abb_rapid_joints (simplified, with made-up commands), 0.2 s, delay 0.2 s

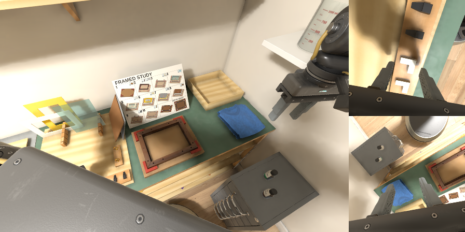R joints 132 24 -114 117 -68 32 157, 450 -170 462, 0 0 -100, -42 91 0, 50. L joints 50 89 -131 126 -11 -36 -133, 102 483 56, 0 0 -100, -76 -65 0, 52. Torso joints 839. Base. Head 20 52. Camera 120 26 767, 58 21 -79, 34 -94 0
T_ROB_R: MoveAbsJ [132.3,24.0,-113.7,117.2,-67.7,31.9,156.8], v10, fine, tool0;
T_ROB_R: g_MoveTo 50.5;
T_ROB_L: MoveAbsJ [50.1,89.5,-131.3,125.9,-10.9,-36.0,-132.7], v10, fine, tool0;
T_ROB_L: g_MoveTo 52.5;
Set_torso [838.6];
Set_base [0.0,0.0,0.0];
Set_head [19.9,52.0];

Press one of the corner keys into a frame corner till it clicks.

T_ROB_R: MoveAbsJ [132.2,23.8,-113.7,117.1,-67.7,31.9,156.7], v10, fine, tool0;
T_ROB_L: MoveAbsJ [49.6,89.1,-131.7,125.2,-9.5,-35.6,-133.3], v20, fine, tool0;
